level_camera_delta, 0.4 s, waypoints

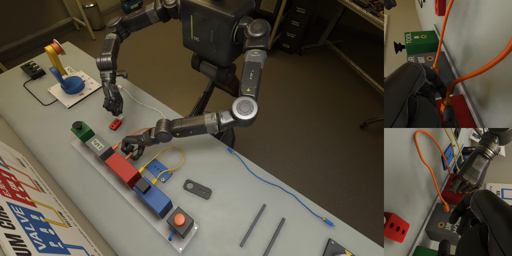R -382 691 560, -45 71 -55, 77 -1 -64, 15, tips 18 26 107, 17 68 108, 6 43 74, -10 40 66, -21 39 59. L -279 751 367, -47 65 -60, 79 0 -62, 3, tips 18 -35 106, 19 -60 108, 7 -45 62, -10 -43 55, -22 -42 51. Base. Camera 796, -1 82 57, 100 1 0

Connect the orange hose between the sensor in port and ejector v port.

R499500500500500500499i500500500m500500500r500500500l501500499 L499498494499499500497t503478486i504522485m500500500r500500501l500500500 B500500500
